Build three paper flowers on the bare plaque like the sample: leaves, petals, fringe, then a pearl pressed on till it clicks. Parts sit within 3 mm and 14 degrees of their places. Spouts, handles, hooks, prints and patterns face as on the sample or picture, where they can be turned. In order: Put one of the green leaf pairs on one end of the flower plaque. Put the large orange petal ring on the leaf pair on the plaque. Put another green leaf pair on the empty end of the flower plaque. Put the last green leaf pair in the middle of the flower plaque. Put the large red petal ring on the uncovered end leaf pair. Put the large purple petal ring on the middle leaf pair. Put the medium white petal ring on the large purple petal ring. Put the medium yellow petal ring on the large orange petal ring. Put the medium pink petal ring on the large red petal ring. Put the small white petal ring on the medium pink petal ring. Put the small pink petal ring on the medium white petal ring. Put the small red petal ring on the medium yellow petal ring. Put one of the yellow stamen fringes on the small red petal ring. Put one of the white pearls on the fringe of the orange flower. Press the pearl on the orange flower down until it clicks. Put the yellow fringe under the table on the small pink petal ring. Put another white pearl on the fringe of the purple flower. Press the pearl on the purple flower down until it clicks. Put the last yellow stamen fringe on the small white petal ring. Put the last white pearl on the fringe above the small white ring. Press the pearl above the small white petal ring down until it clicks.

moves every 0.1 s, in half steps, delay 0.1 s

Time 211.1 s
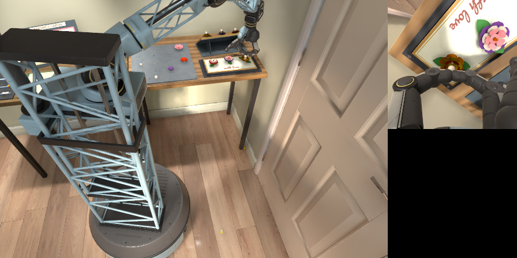C549 R577708580501600500420500560000t500489655i530614666m500506657r470609670e518584497

Ri500492505r500501499
Ri500492505
Ri500492505
R498518498i500493504
R498520498r500505497
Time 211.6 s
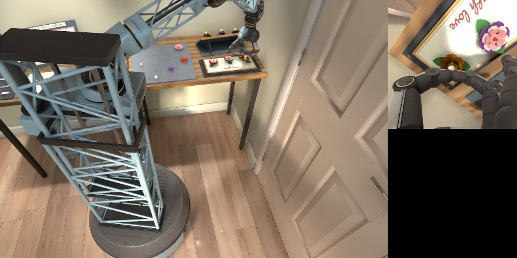C549 R577708580501600500420500560000t500490655i530602673m500506657r470603673e518584497

R498524498
hold
Ri500499500
hold
Ri500499500
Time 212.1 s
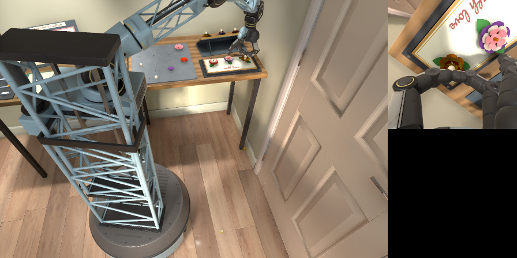C549 R577708580501600500420501560000t500490655i530598675m500506657r470607671e518585497

R498520498t500514493i500499500m500476485
R498506498t500507496i500506497m500485491r500504497
R498488498t500494501i500517490m500504500r500510493
R500474496t500484503i500522487m500518502
R501464490t500484503i500519487m500519502r500516487
R501466458i500514489
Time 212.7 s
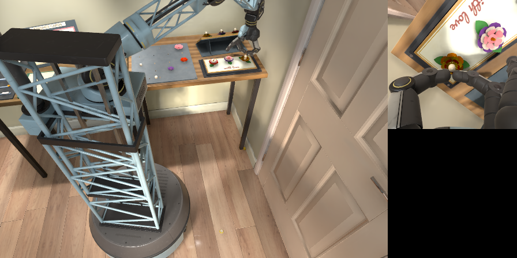C549 R577705579500600500420500559009t500482657i530615665m500514658r470614666e518583496

R503470422t500494501r500509492
R504480390i500503497
R506492376i500503497
R505500372500500502500r500503497
R505498372i500506494
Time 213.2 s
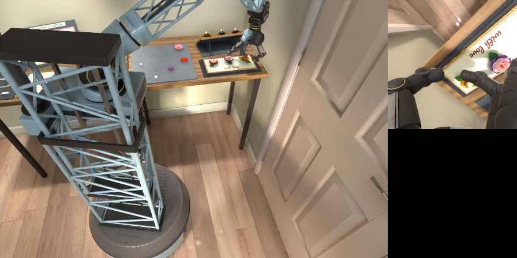C549 R578700554501600500420501559029t500473658i530618663m500525660r470622659e519566481

R505498370
R505500370
R506502374e505468418
R506500380
R504500396
